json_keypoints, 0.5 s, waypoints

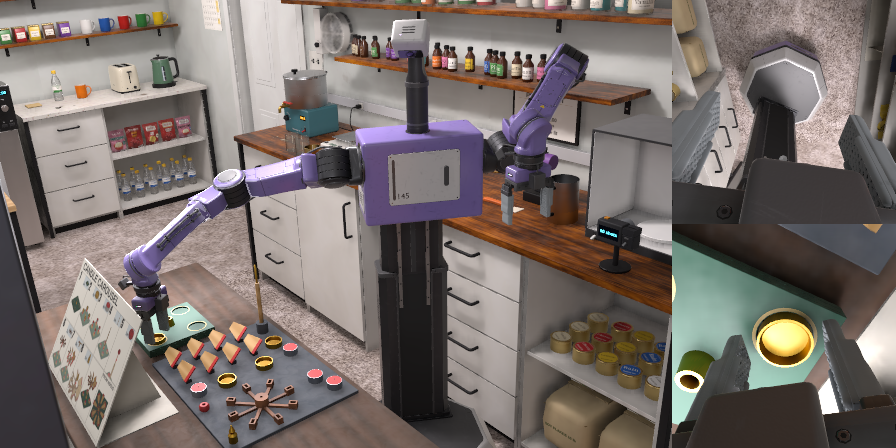R 264 -762 50, -1 1 -100, 91 -42 -1, 58. L 424 183 357, 0 0 -100, 25 -97 0, 94. Base. Camera 1908 -370 987, -92 6 -38, 9 99 -7
{"right": {"points": [265.1, -763.6, 170.0, 228.8, -745.8, 50.5, 299.7, -779.0, 49.6]}, "left": {"points": [424.9, 182.7, 477.2, 438.6, 127.5, 357.1, 410.2, 238.0, 357.3]}, "base": [0.0, 0.0, 0.000]}

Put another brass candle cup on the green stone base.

{"right": {"points": [299.2, -567.0, 259.5, 260.0, -568.6, 139.6, 336.2, -586.5, 140.4]}, "left": {"points": [424.4, 183.3, 477.3, 438.2, 128.1, 357.3, 409.8, 238.5, 357.3]}}
